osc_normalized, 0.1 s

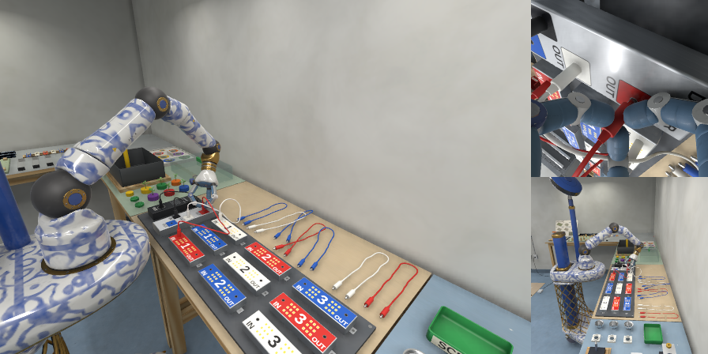R 455 85 55, -45 -42 -78, 88 -37 -31, 11, tips 0 -13 132, 11 6 130, -12 6 132. Base. Camera 53 -718 538, 62 69 -37, 75 -66 1

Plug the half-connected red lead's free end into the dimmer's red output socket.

[-0.002, 0.000, -0.003, 0.006, -0.005, 0.004, 1.00, 0.000, 0.000, 0.000, 0.000, 0.000, 0.000, 0.000, 0.000, 0.000, 0.000, 0.000, 0.000]
